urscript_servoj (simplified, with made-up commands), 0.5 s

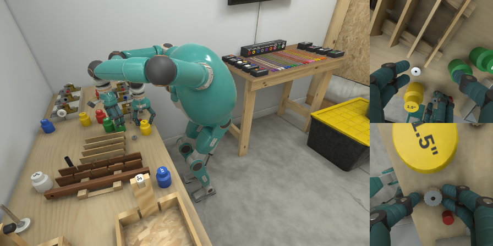R joints 122 19 -80 98 -85 84 -66, 352 128 879, 1 0 -100, 99 -17 1, 32, tips 0 -25 145, 12 24 147, -12 24 147. L joints 135 73 -99 107 -67 82 -12, 486 198 978, 0 0 -100, 36 -93 0, 63, tips 0 40 145, 12 -39 147, -12 -40 147. Torso joints 400. Base. Camera 434 991 1443, -27 -77 -57, -92 38 -7
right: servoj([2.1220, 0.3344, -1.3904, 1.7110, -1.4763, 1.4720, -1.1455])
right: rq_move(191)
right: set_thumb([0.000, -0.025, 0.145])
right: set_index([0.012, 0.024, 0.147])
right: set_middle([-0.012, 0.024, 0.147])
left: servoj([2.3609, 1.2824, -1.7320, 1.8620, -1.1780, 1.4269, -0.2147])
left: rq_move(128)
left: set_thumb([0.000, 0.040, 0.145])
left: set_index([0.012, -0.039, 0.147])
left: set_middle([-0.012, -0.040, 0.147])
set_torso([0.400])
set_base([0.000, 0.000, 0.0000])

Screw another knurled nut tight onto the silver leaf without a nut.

right: rq_move(223)
right: set_thumb([0.000, -0.017, 0.145])
right: set_index([0.012, 0.016, 0.147])
right: set_middle([-0.012, 0.014, 0.147])
left: rq_move(184)
left: set_thumb([0.000, 0.025, 0.145])
left: set_index([0.012, -0.025, 0.147])
left: set_middle([-0.012, -0.026, 0.147])
set_base([0.000, 0.000, 0.0001])
